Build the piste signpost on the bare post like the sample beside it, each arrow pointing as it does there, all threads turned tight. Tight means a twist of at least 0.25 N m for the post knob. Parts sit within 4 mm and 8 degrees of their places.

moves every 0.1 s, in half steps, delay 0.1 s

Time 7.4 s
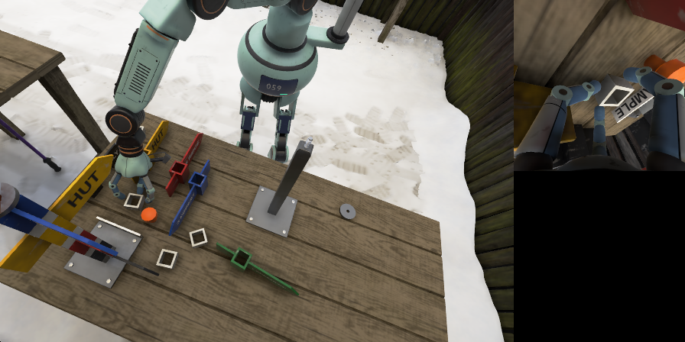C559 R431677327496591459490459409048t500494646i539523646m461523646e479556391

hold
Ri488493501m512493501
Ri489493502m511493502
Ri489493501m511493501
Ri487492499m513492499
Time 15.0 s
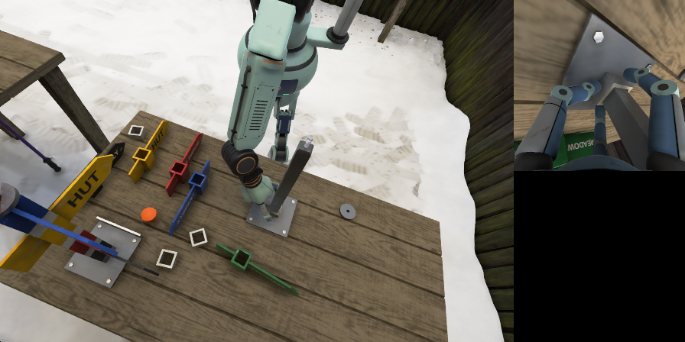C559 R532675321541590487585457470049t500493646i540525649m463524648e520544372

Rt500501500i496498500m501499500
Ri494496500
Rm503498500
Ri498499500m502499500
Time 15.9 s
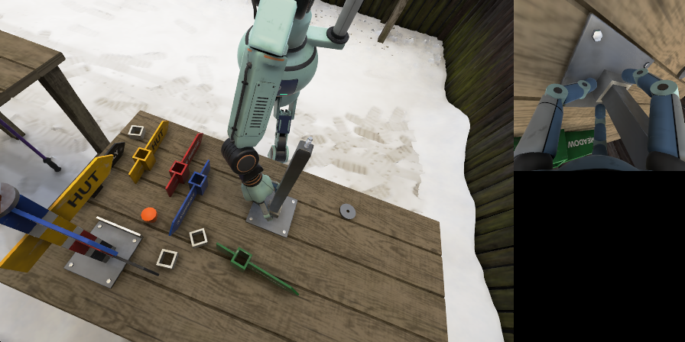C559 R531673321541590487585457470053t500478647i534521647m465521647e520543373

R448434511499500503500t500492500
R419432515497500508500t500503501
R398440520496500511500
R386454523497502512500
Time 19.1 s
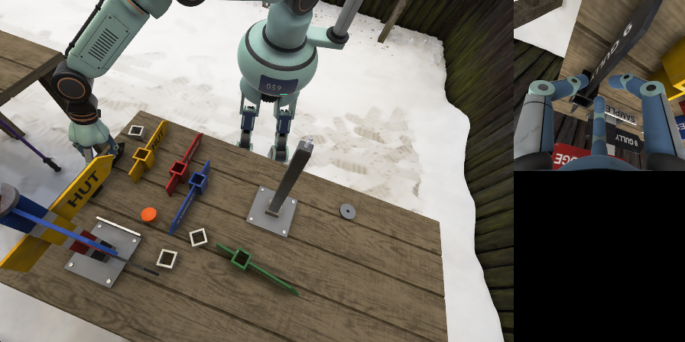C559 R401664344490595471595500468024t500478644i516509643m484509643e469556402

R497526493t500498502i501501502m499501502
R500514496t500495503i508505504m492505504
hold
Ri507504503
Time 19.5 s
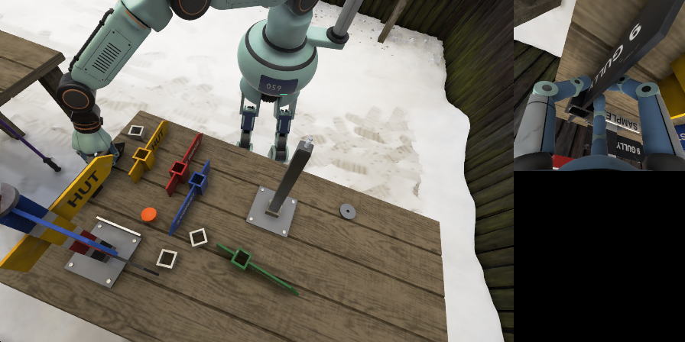C559 R401669342490595471595500468026t500477646i517510645m483510645e468562401

hold
Rt500505500i497498500m503498500
Ri496497500
Rt500505500i496497500m504497500
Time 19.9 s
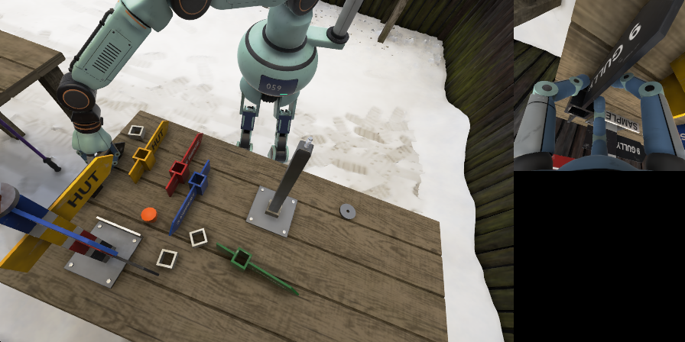C559 R401669343490595471595500468030t500478647i520512647m480512646e468562401

Rt500505500i496498500m504498500
Rt500505500i496498500m504498500
Rt500505500i496498500m504498500
Rt500505500i496498500m504497500
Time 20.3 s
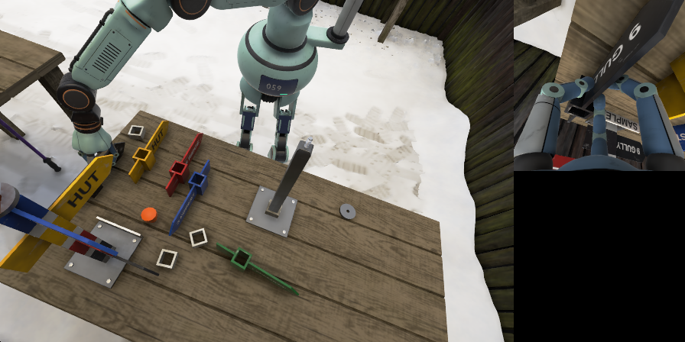C559 R401669343490595471595500468018t500484647i515509647m485509646e468562401

Rt500505500i496497500m504497500
Rt500506500i495497500m504497500
Rt500500499i495497500m504497500
R500500500i495497499m500500499
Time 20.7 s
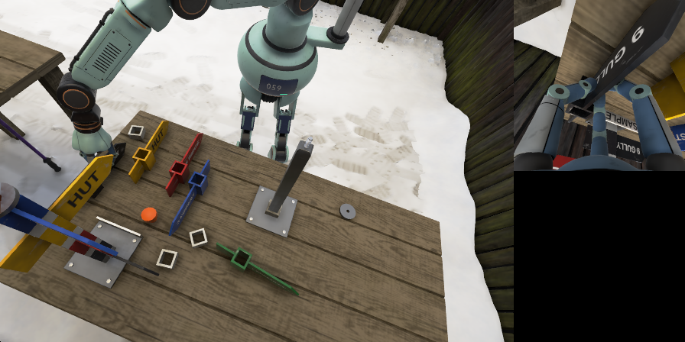C559 R401669343490595471595500468010t500488648i511507647m489507647e468562401

Rt500500499i494496499m499500499
Ri495496499
Rt500506497i493495495m507496496
Rt500518490i480487484m522487486
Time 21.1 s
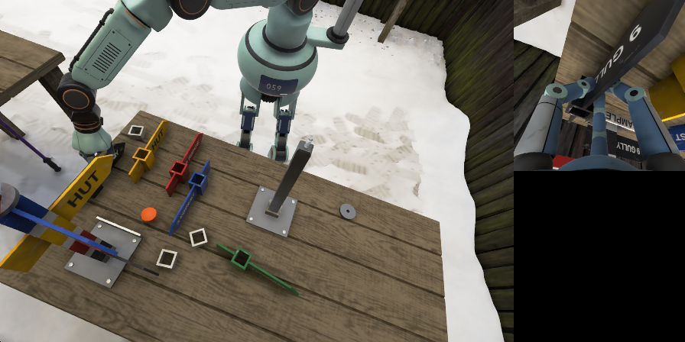C559 R401669343490595471595500468008t500486647i506505647m489507646e468562401

Rt500529481i470481470m532481473
R500496500t500531478i469480467m532481469
R500484500i468480467
R504468498
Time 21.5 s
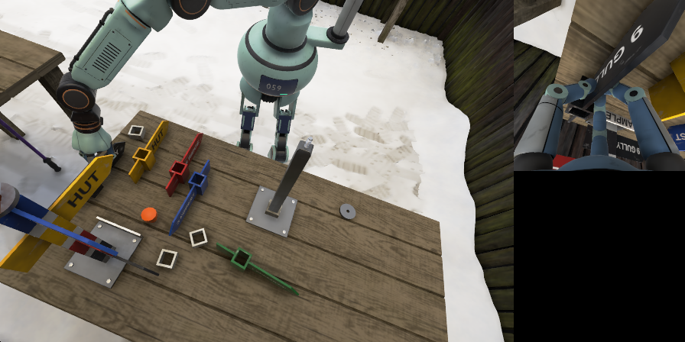C559 R401669343490595471595500468000t500488646i504504645m494504644e468562401

R516442497502504499500t500529479m531481470
R534422494505508496500
R567418493508516494500
R596430496512520493500
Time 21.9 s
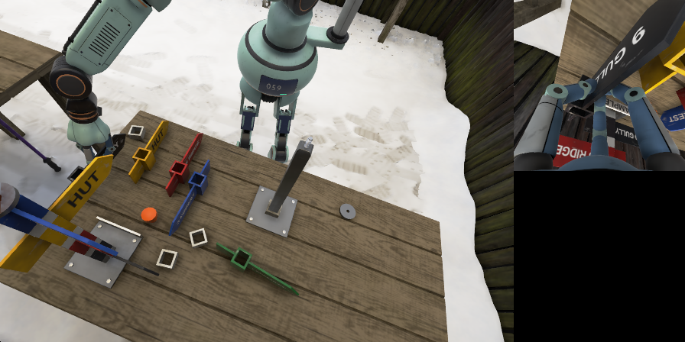C559 R406656342490596473593499463000t500489646i504504645m494504644e471551400

R611442496513524490500
R615452499513526490500
R612456498512526493500
R614456492513526494500
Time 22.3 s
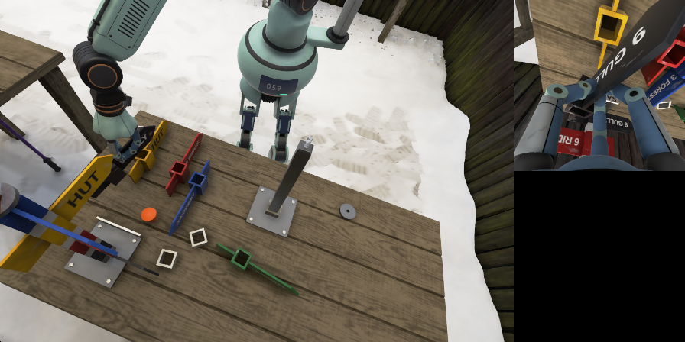C559 R430644342492598484585498447000t500489645i504504645m494504644e485531397

R608458484511528495500
R601458476509528496500
R592454467507530497500
R583454456506530499500
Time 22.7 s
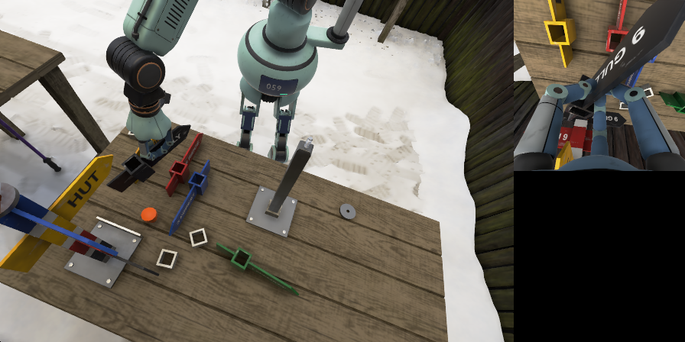C559 R453634339492599493572501431000t500489645i504504645m494504644e500519396

R579452446504532500500
R572450441503532501500
R568444436500532504500
R571440432501534506500t500529480
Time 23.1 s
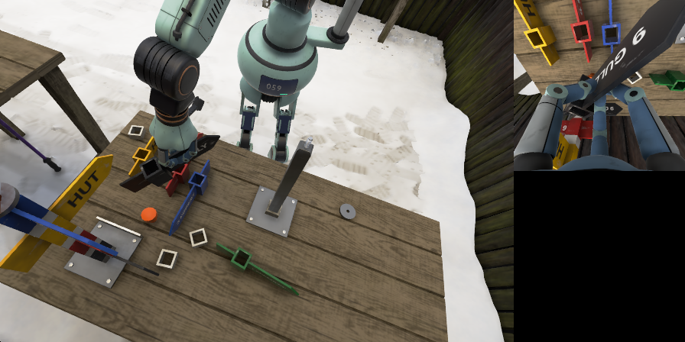C559 R470623327489599498553504415000t500489645i504504645m494504644e511515393

R572440434499534507500
R575436435497534508500
R575432442497532508500
R579426446497532508500
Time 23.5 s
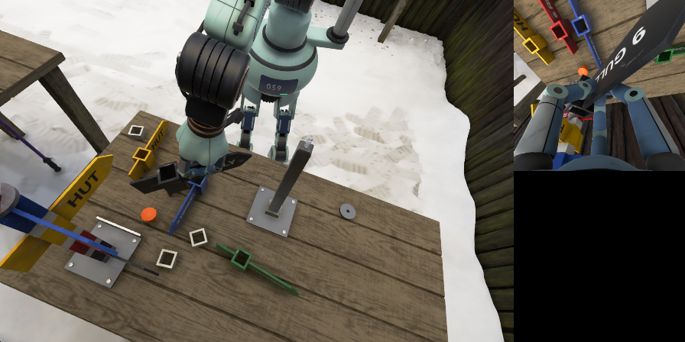C559 R486610313483599501530506405000t500489646i504504645m494504644e521515389

R586422452495532509500
R589422464494532511500
R592418476494530511500
R596416485493530509500
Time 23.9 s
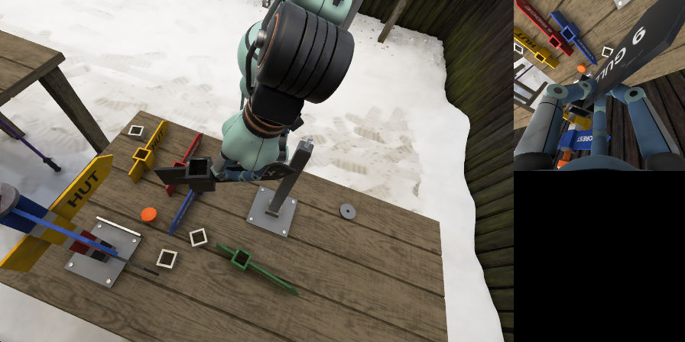C559 R505592304476597502505504400000t500489646i504504645m494504644e531515387

R601420496495528509500
R603426506495526509500
R607438515497526508500
R611448524499524507500
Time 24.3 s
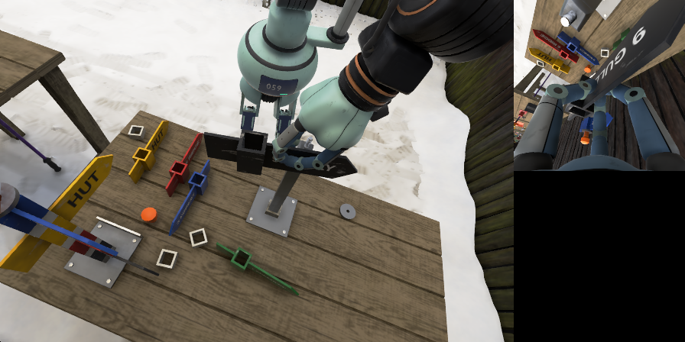C559 R527575304469595504485499401000t500489646i504504645m494504644e542513388

R608460530501524506500
R598472532502522504500
R572486526503514501500
R547494519504508500500
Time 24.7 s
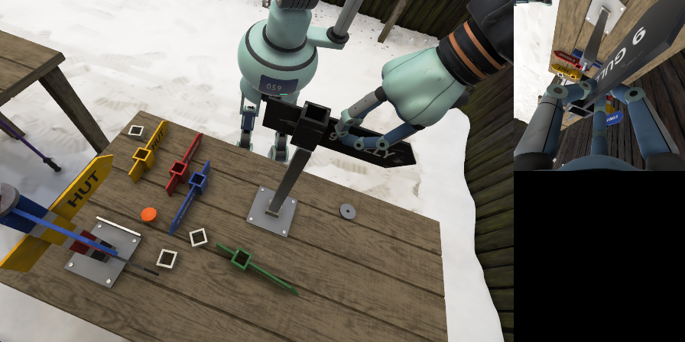C559 R549567310466594509468498405000t500489646i504504645m494504644e552512390

R522500510503504501500
hold
hold
hold
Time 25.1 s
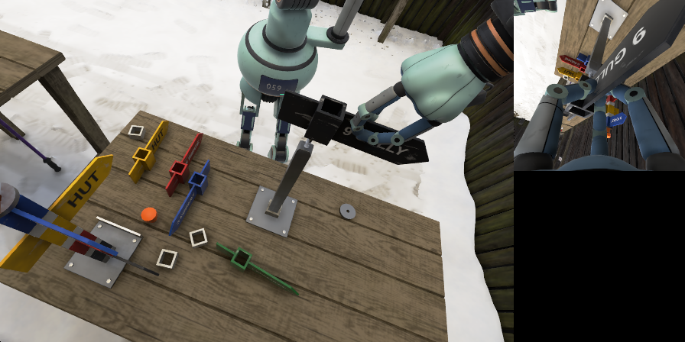C559 R553567312466593511466499406000t500489646i504504645m494504644e555512390

hold
R500498500
R500504500
R498516501
R494532501502498499500
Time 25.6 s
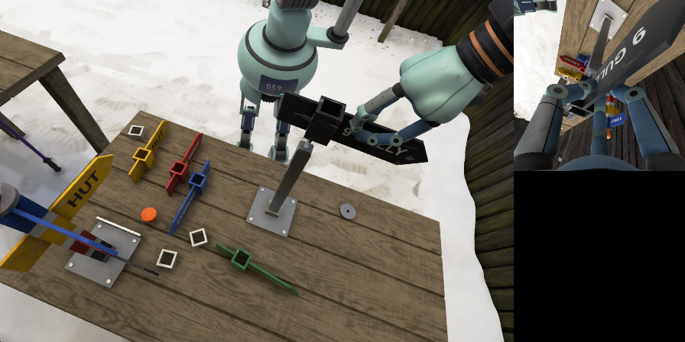C559 R553568312466593511466499406000t500489646i504504645m494504644e555512390

R490546502502496499500
R492550501502496499500
R496540502
R500534500
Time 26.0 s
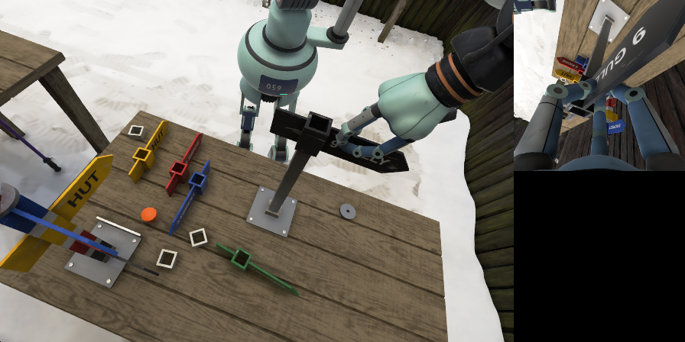C559 R551578313466593512468500405000t500489646i504504645m494504644e554512390

R500534500
R500548500
R500568500
R502584499
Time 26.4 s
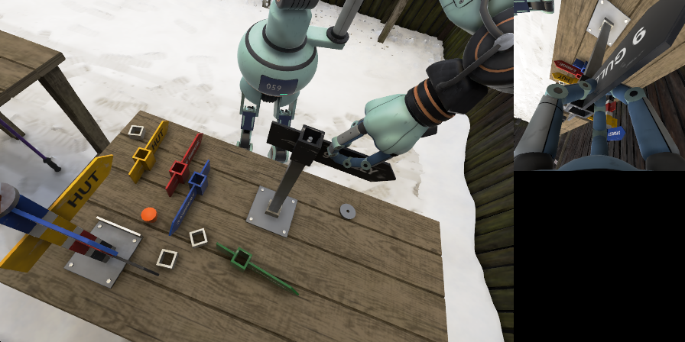C559 R551588313466593512468500405000t500489646i504504645m494504644e554513389

R502594499
R502600499
R502602499
R502598499
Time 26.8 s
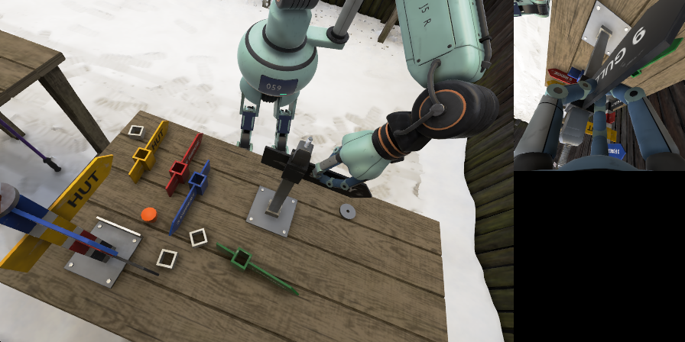C559 R551609313466593512468500405000t500489646i504504645m494504644e555518385

R502600499
R502602499
R502600499
R504600498
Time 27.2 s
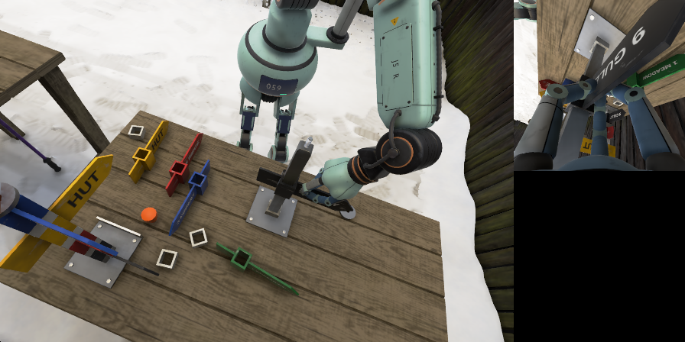C559 R551631313466593512468501405000t500489646i504504645m494504644e556527379

R504600498
R504594498
R503584497
R503568497
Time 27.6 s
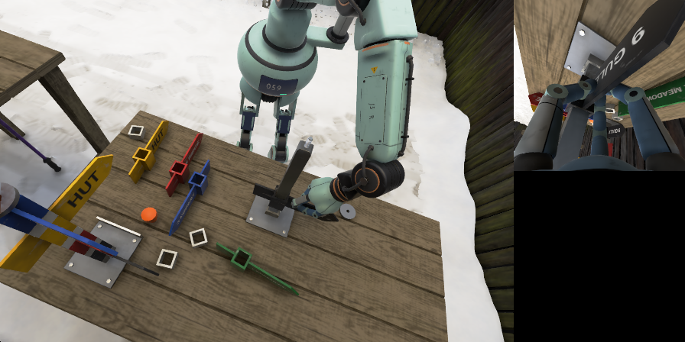C559 R551652313466593512468501405000t500489646i504504645m494504644e557539373

R504546498
R504526498
hold
hold
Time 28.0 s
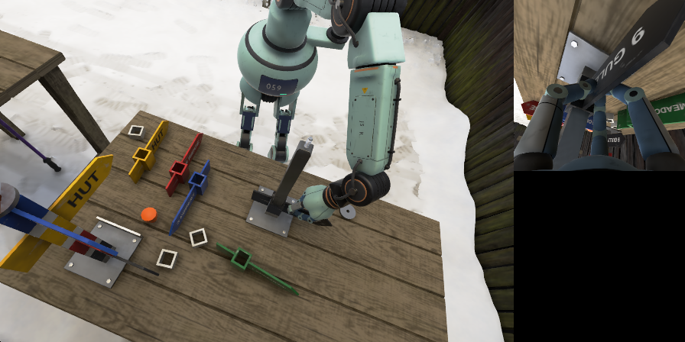C559 R551661313466593512468500405000t500489646i503504645m494504644e558547370

hold
R504502498t500497497i499497495m500499498
Rt500489497i509503500m489505502
Rt500490497i509503500m489506502
Rt500489497i512506502m487507503
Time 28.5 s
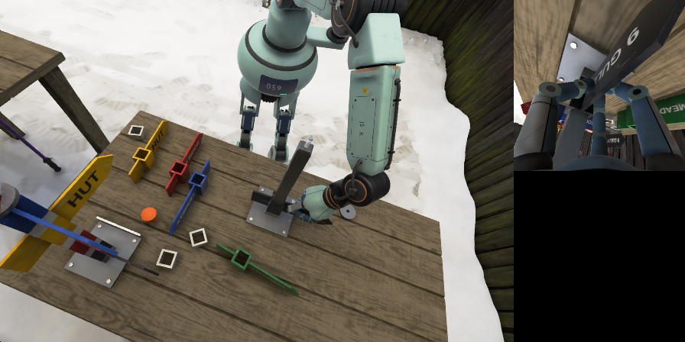C559 R552662313466593512468500405010t500482643i507505643m489506644e558547370

Rt500492502i513507502m489507502
Rt500496504i513507502
hold
Rt500501502
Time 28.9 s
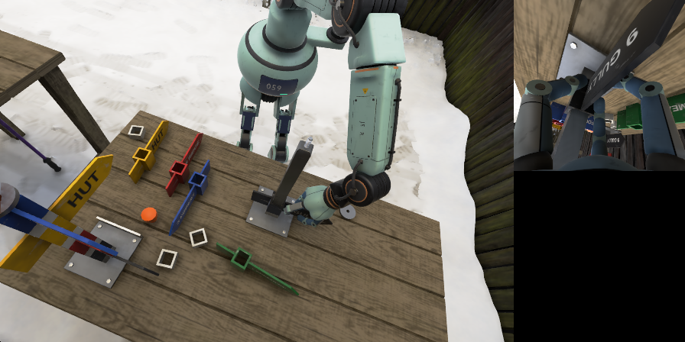C559 R552661313466593512468500405037t500473645i522513646m477514647e558547370

hold
hold
R506488498t500493500i505503500m495503499
R510470493500502500500t500482500i514508500m486508500
R511444484497506499500
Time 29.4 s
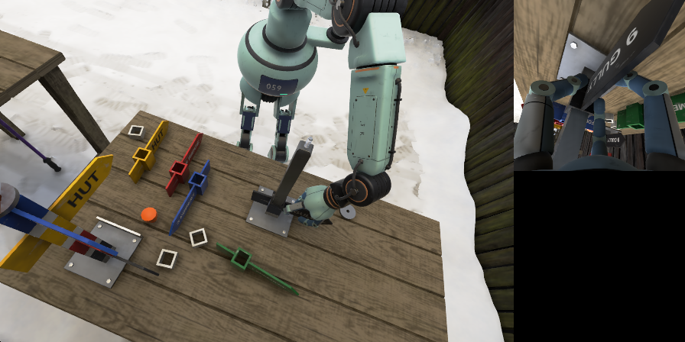C559 R552661313466593512468500405042t500472646i526515646m475515647e558546370

R502424473492514497500
R470426456484530494500
R436440443479544492500
R412458442476548491500
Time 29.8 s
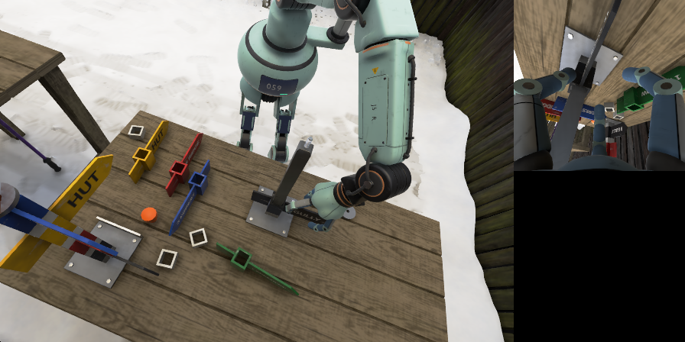C559 R551646306470595509456495410072t500456646i538522647m463522647e556540372

R399468448475548491500
R390480462475546493500
R380492475477542492500
R377514492480536498500
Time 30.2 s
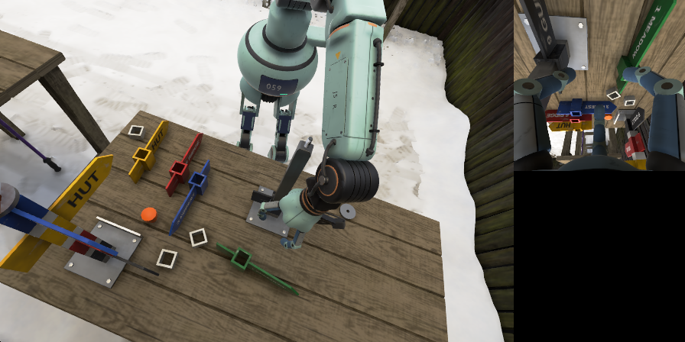C559 R531639295479598501427485434073t500456646i539522646m462522647e543539372

R375534503482532503500
R387556511482526510500
R402572514483522516500
R428572514486516519500
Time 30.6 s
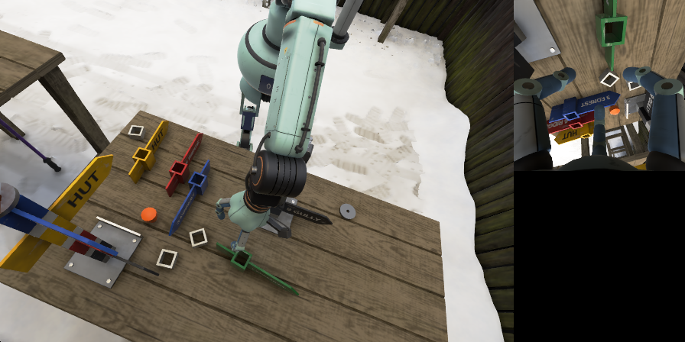C559 R504646294477597493413476457073t500456646i539522646m462522647e530540372

R448570516488512518500
R472550510491506515500
R490530507494502511500
hold
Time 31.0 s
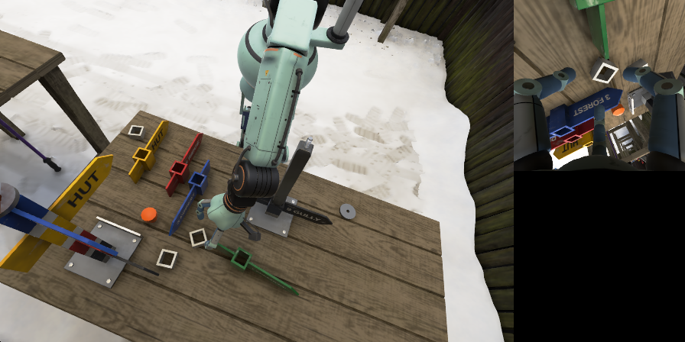C559 R491660297465593487413462468073t500456646i539522646m462522647e526546370

R501504502
hold
hold
Rt500519501m499500500
Rt500511505
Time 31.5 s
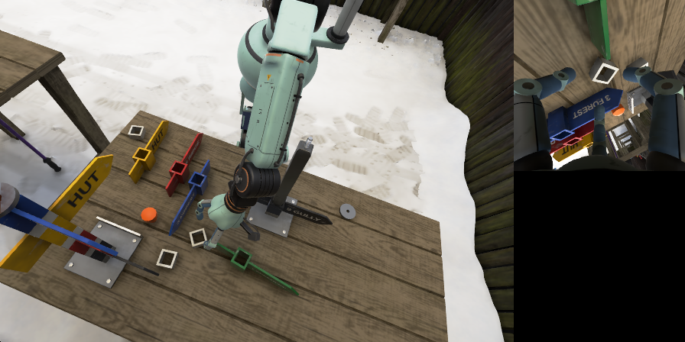C559 R491662297462591486414460469073t500456646i539522646m462522647e527547370

Rt500512504
Rt500517500
Rt500522496
Rt500520495
